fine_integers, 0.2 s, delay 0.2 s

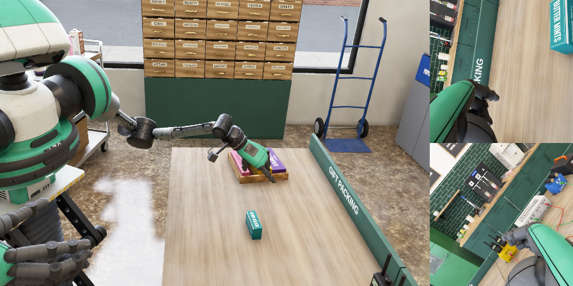R 417 -301 409, 35 93 -10, 93 -36 -10, 96, tips 15 -12 123, 21 106 124, 4 106 125, -13 107 122, -28 104 102. L 537 438 97, 12 47 -87, -97 25 0, 68, tips 15 10 124, 15 -103 125, 6 -43 74, -10 -40 66, -21 -39 60. Base. Camera 759 -604 769, -31 83 -47, 93 37 5
41742,-30137,40892,-15862,-9870,-13374,9600,1495,-1202,12307,2112,10564,12424,395,10632,12533,-1255,10667,12163,-2813,10436,10223,53730,43831,9654,-16569,21395,4330,6761,1482,952,12371,1506,-10276,12460,627,-4340,7390,-969,-4031,6610,-2147,-3935,5962,0,0,0

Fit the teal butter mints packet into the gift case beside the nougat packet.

41739,-30136,40895,-15866,-9871,-13374,9600,1492,-1200,12307,2112,10562,12425,393,10631,12533,-1256,10666,12164,-2814,10434,10224,55043,38273,9574,-13169,23377,3451,6740,1492,902,12367,1486,-10253,12457,629,-4313,7385,-973,-4041,6591,-2113,-3939,5905,-1,3,-1
